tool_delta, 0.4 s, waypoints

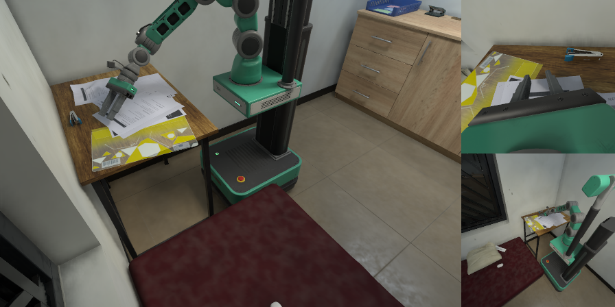R -481 566 841, -44 58 -68, -84 0 54, 38. Camera 1354, 0 68 74, 100 0 0

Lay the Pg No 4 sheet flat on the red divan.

R482500517500499500500
